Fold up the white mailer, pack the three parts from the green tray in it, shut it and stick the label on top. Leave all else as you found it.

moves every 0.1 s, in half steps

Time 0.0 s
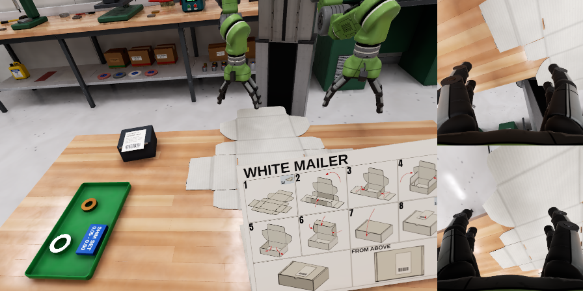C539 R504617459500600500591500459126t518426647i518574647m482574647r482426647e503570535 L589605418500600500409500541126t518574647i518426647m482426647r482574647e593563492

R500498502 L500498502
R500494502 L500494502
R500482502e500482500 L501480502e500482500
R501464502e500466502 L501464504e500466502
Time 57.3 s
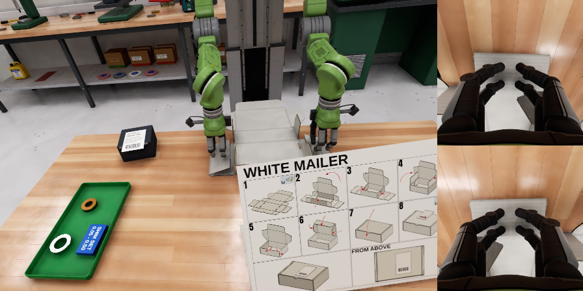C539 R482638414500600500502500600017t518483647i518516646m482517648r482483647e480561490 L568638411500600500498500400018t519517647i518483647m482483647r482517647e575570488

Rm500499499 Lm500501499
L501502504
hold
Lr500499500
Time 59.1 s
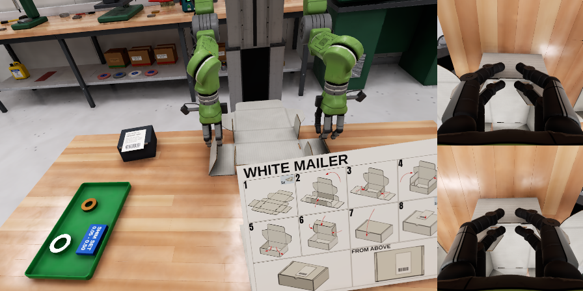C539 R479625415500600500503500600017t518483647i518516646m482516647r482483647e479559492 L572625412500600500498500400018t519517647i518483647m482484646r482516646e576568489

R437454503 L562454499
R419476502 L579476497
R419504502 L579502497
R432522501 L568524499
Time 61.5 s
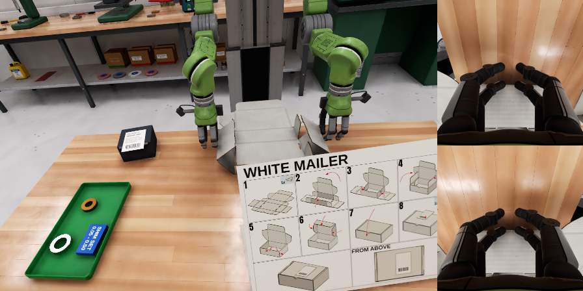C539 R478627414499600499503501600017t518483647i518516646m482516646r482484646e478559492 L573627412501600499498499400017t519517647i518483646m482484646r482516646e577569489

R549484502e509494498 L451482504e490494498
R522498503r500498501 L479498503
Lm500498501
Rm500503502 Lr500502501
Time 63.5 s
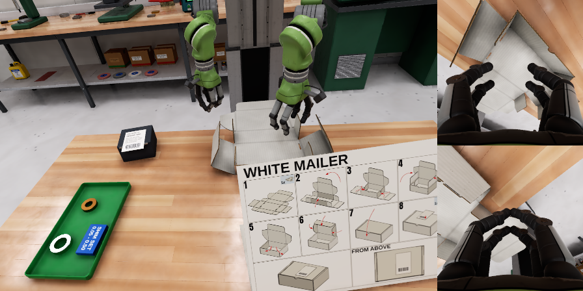C539 R477613449500600506426496567000t518495647i518507647m482506647r482494647e479551522 L539609405500600507421505439058t519537647i518463646m482463647r482538647e564557473

R522514543504464493500i500494498m500493497r500507497e498512532 L440520491501538504500e473486477
R529520534504464493500r500507497e499506512 L450538494501538504500e477492484
R533524525502466490500 L462556497501538504500
R534528519503466488500t500503498i500495497m500494497r500506497 L469570499499538504500
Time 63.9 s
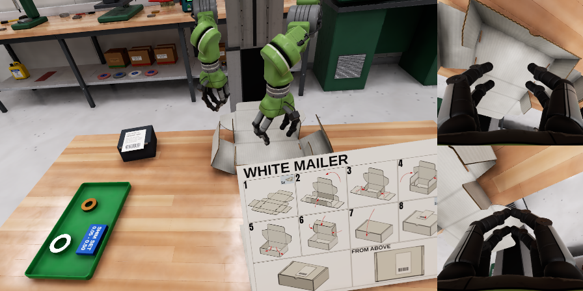C539 R483618456504600509411500545000t518495647i518507647m482506647r482494647e478552528 L528617404501600510407504464058t519537647i518463646m482463647r482538647e559555468

R535528517503466486500 L474576498499538506500
R535530517503466486500 L478578499499536506500
R537530517503466488500i500495498 L480576497499534506500
R537528516503466488500 L482570500497530503500
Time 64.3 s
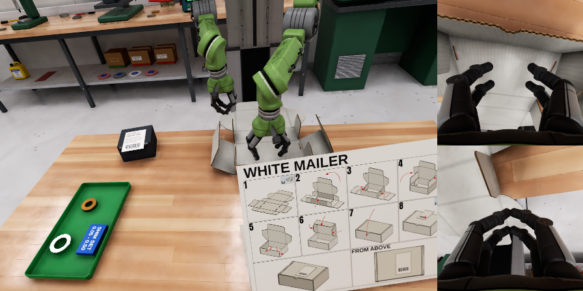C539 R491624459510599513403507521000t518495646i518507646m482506647r482494647e477554528 L522633403501600510400501491058t519537647i518463646m482463647r482538647e555556465

R535530517503466486500 L488560499497522503500
R528524513503472488500m500495497 L494548500497512503500
R516512508500486494500i500495498 L500536502500506502500
Rr500505497e501538504 L501524502
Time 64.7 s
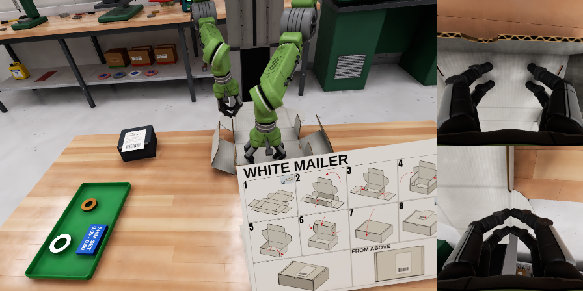C539 R497629462514598517401514502000t518495646i518507646m482507646r482494647e477555526 L520643402500600509400500502059t519536646i518462646m482463647r482538647e553556462

R501498502500500500500m500495498r500505498 Lt500501500
R500498498i500496498
Lt500502501
Rt500503498 L505516505i500501502
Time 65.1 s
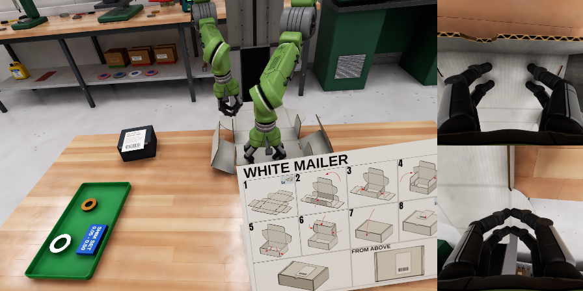C539 R497629462514598517401514502000t518495646i518508646m482507646r482494646e477556526 L520643402500600508400500502059t519536646i518461645m482463647r482538647e553555461

Lt500503501
R500500498t500502499r500504498 Li500502502
R501500496m500495498
R500500494 Lt500504501
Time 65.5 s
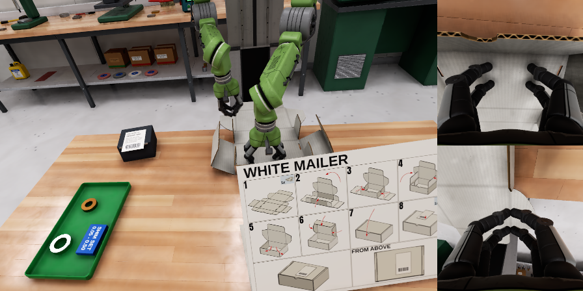C539 R497629462514598517401514502000t518495646i518507646m482507646r482494646e477556526 L520643402500600507400500502059t518536646i518462646m482463647r482538647e553556462

hold
R500500498 Li500502502
hold
R501500496 Lt500504500
R499506481 L505518505504500501500t500504500
R496510466500502500500m500496498
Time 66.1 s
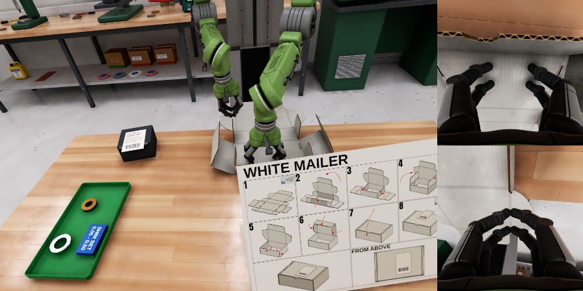C539 R497629461514598517401514502000t518494646i518507646m482507646r482494646e477557525 L520643402501600507400501502059t518538647i518462646m482463647r482538647e553556462

R495506462 Li500501502
R498500467
R501490471
R501482473
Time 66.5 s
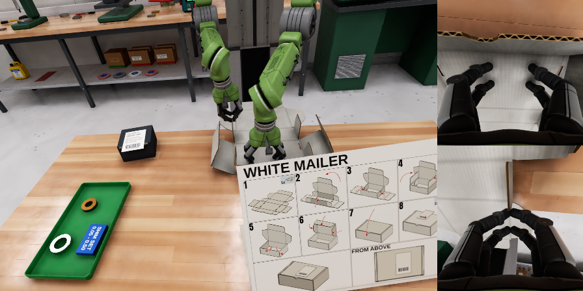C539 R496629454514597517401514503000t518495646i518506646m482507646r482494646e478558518 L520643402501600507400501502059t518538646i518463646m482463647r482538647e553556462

R500478469t500510495i500486493m500484492r500515492
R499478465t500519488i500473483m500471481r500529481
R498480460t500526482i500464473m500462471r500538471 Li500500502
R499482456t501524485i500467477m500465475r500535475
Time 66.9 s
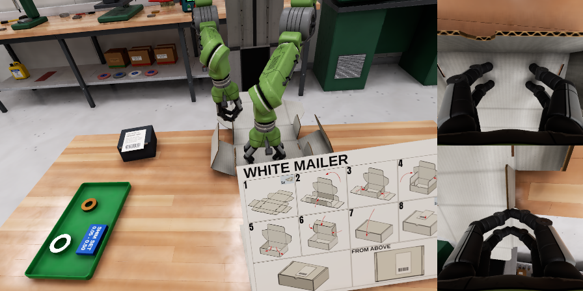C539 R496626449514597517401514503000t518497645i518505645m482505645r482495645e479557513 L520643401501600507400501502061t518540647i518463647m482463647r482538647e552555461

R501486455t501520489i500472483m500470481r500530481 Li500501501m500501500r500499500
R501490457t501516491i500477487m500475486r500525486 Lt500495499i500507499m500506499r500493499
R499496456t501512495i500482492m500480491r500520491 Lt500491499i500512498m500512498r500488498
R499500456t501508496i500488495m500486494r500514494 Lt500490499i500514498m500512498r500487498
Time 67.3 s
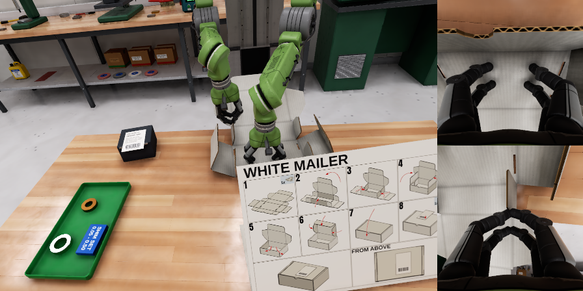C539 R496622439515597517401514503000t517496645i518506645m482506646r482496646e480556504 L520643401501600506400501503058t519538646i518464646m482467646r482533646e552555461

R498506458t502505499i500492498m500490497r500510497 Li500509499m500505499r500494499
R499512465t502506498i500492497 Lt500496500i500503500m500498500r500501500
R499514481 Lt500498500i500498501m500494501r500506501
R499514496 Lt500499500i500496501m500494501r500507501
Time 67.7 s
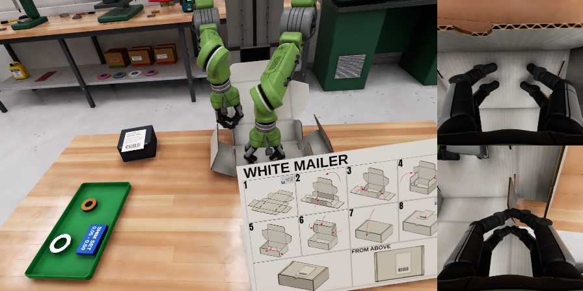C539 R496622432515598516401514503000t517497646i518506646m482506647r482495647e480556498 L519643402499600507400499502049t519535646i518470645m482472645r482527645e553556462

Lt500500501i500496502m500495501r500506501
Li500495502m500496501
L508510508t500501501i500494502r500503501
L517474506504500507500m500498500
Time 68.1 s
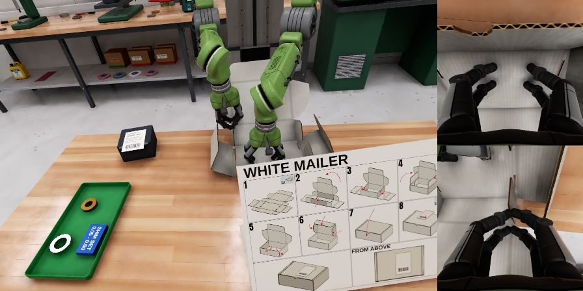C539 R495622432515598516401514503000t518497645i518508646m482506647r482495647e480556498 L519643402499600507400499502049t519536646i518470645m482466647r482534646e553556462

L530432503504500516500t500496500i500503501m500507499r500494500
L544412497502500517500t500486498i500519497m500520496r500480496
L558426498502500515500t500476493i500534489m500534489r500466489
L566436498501500513500t500499501i500499501m500499501r500500501
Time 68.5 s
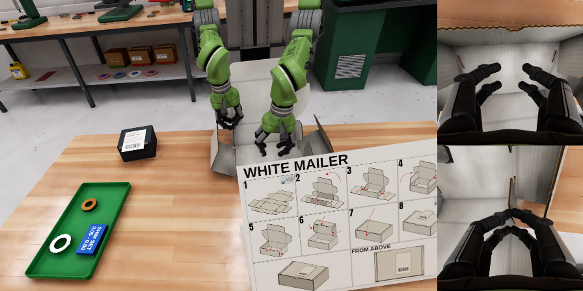C539 R496622431515598516401514503000t518498645i518508647m482506647r482495647e480556498 L528629402488599508401488503024t519523644i518483643m482483643r482518643e562559468

L567440494501500511500t500502502i500494503m500494503r500505503
R499514498i500490496 L569448497500500506500t500502504i500493506m500493506r500506506
R499516489 L570458501495498503500t500497501i500501502m500501502r500498502
R499518481 L574472510488498497500t500495500i500504500r500496500
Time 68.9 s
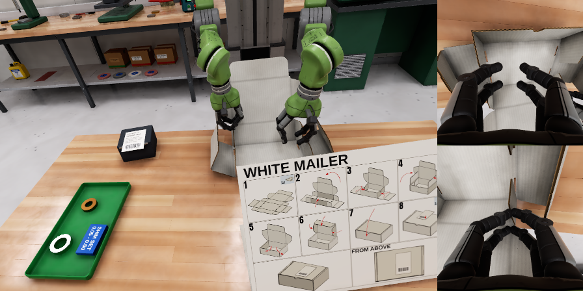C539 R496622430515598516401514503000t518498645i518509647m482506647r482495647e480556496 L542618401482598506402482503026t519522647i518480647m482480647r482520647e569559472

R498520477 L572486516485498492500t500494500i500505500m500505500r500494500
R498522475 L548496514489498493500i500505500m500505500r500494500
R498524477 L519498507t500495500i500505500m500505500
R497526481 Lt500495500i500505500m500505500r500494500
